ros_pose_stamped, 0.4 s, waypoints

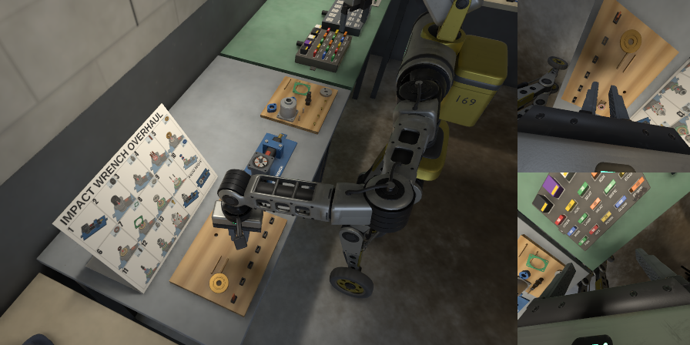R 329 -431 189, 0 0 -100, -50 -87 0, 110. L 343 574 132, 0 0 -100, 95 30 0, 20. Base. Camera 131 927 911, 25 -56 -79, -91 -41 0
right_pose: {position: {x: 0.3295, y: -0.4310, z: 0.1891}, orientation: {x: -0.966, y: 0.259, z: -0.001, w: 0.002}}
right_gripper: {position: 0.1100}
left_pose: {position: {x: 0.3427, y: 0.5738, z: 0.1316}, orientation: {x: 0.593, y: 0.805, z: 0.002, w: 0.002}}
left_gripper: {position: 0.0200}
base: {forward: 0.0000, left: 0.0000, turn_left: 0.000}

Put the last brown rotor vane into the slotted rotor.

right_pose: {position: {x: 0.3294, y: -0.4309, z: 0.1893}, orientation: {x: -0.966, y: 0.259, z: -0.001, w: 0.001}}
left_pose: {position: {x: 0.3166, y: 0.6654, z: 0.1268}, orientation: {x: 0.683, y: 0.730, z: 0.001, w: 0.000}}
base: {forward: -0.0002, left: 0.0000, turn_left: 0.000}
